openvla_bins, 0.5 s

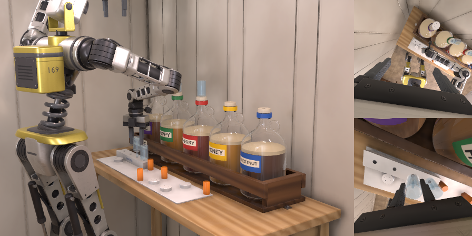R -180 106 2090, 1 98 18, 92 6 -39, 37. L -281 -470 2113, 1 98 18, 77 11 -63, 110. Base. Camera 589, -1 -98 -18

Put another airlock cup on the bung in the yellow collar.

143 50 88 129 141 130 64 128 128 128 128 128 128 255 128 128 128
